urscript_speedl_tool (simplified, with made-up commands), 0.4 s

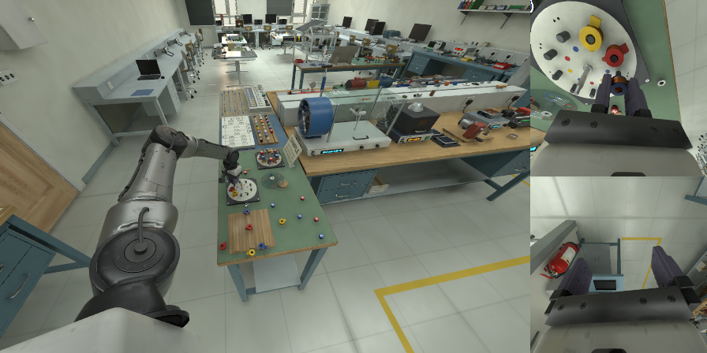R 373 272 -489, 0 100 0, -36 0 93, 94. L -173 690 673, 0 100 0, -87 0 49, 24. Base. Head 69 45. Camera 751, 0 70 71, 100 0 0

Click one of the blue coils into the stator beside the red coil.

right: speedl(in_tool([0.000, 0.000, 0.000, 0.00, 0.00, 0.00]), a=5)
right: rq_move(0)
left: speedl(in_tool([0.000, 0.000, 0.013, 0.00, 0.00, 0.00]), a=5)
left: rq_move(255)
set_base([0.000, 0.000, 0.000])
set_head([0.00, 0.00])
